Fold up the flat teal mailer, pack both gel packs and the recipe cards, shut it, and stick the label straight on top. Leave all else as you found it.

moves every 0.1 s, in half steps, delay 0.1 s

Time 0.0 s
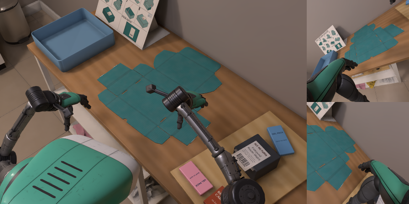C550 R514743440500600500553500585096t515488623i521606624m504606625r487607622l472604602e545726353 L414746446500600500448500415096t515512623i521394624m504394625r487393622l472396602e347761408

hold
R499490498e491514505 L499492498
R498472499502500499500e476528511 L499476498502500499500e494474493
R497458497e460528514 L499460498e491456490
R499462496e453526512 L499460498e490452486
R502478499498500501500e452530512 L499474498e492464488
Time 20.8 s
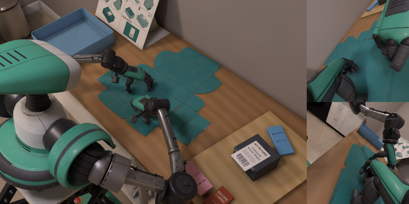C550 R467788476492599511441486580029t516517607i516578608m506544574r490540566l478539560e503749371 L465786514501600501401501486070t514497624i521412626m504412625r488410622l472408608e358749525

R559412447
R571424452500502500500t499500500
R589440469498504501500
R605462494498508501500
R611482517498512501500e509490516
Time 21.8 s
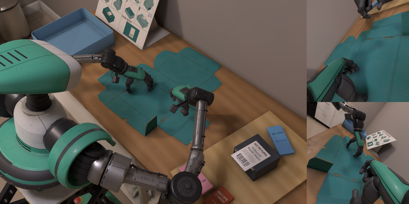C550 R512772474493599512454486587029t516516607i516578608m506544574r490540566l478539560e507741372 L465786514501600501401501486070t515497624i521412626m504412625r488410622l473408608e358749525

R592550563499518498500
R571540550499514498500
R537524527
R511506509501504498500
hold
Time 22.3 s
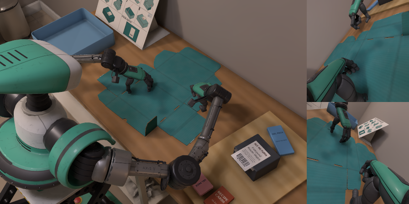C550 R528781485494599513463486592029t516516607i516578608m506544574r490540566l478539560e506744384 L466786514501600501401501486070t515497624i521413626m504412625r488410622l473408608e358749525

hold
hold
hold
R503502503
R504504505
hold
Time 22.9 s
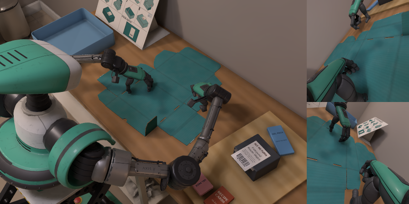C550 R528781485495599513464486592029t516516607i516578608m506544574r490540566l478539560e506744383 L466786514501600501401501486070t515497624i521412626m504412625r488410622l472408608e358749525

hold
hold
R507518508
R511536517
R515548523
R515544521e495506525
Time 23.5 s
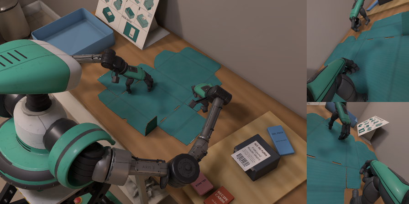C550 R530786488494599513464486592029t516516607i516578608m506544574r490540566l478539560e505745387 L466786514501600501401501486070t515497624i521412626m504412625r488410622l472408608e358749525

R508536514
R499524511
R493514511
R489506514
R491504511
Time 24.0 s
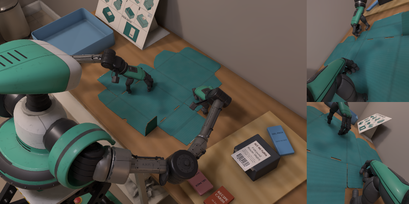C550 R530791490495599513464486592029t516516607i516578608m506544574r490540566l478539560e505746390 L466786514501600501401501486070t515497624i521412626m504412625r488410622l472408608e358749525

hold
hold
R497490505t501501500
R497476505
R494462508t501502499
R491462511t501502499
